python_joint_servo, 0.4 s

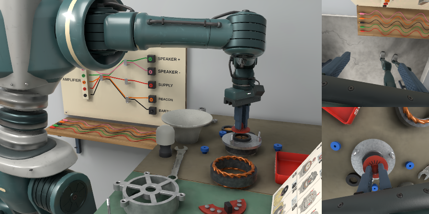R joints 88 71 -108 91 -92 71 139, 440 -439 93, 0 -1 -100, -88 47 -1, 15. L joints 73 -23 59 101 103 116 110, 443 372 251, 0 0 -100, 0 -100 0, 110. Torso joints 495. Base. Camera -543 -737 481, 81 49 -31, 51 -86 -2
right.servo_j([1.539, 1.248, -1.876, 1.595, -1.598, 1.235, 2.419])
right.gripper.move(0.015)
left.servo_j([1.266, -0.405, 1.029, 1.756, 1.794, 2.021, 1.919])
left.gripper.move(0.110)
torso.move(0.495)
base.move(0.000, 0.000, 0.000)

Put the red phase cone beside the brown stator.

right.servo_j([1.560, 1.423, -1.858, 1.951, -1.689, 1.290, 2.514])
right.gripper.move(0.010)
